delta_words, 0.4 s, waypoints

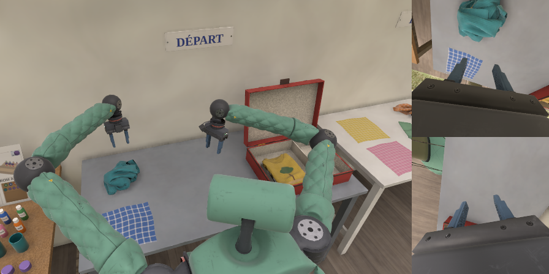R 49 881 1030, -10 99 -13, -76 0 65, 58. L -415 908 1093, 8 98 -19, 87 3 49, 58. Base. Camera 1192, 1 62 78, 100 -1 0

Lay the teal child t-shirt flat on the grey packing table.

R away 1 L left 63 down 22 away 63 tipnear 1 cw 11 tipright 3 B500500500
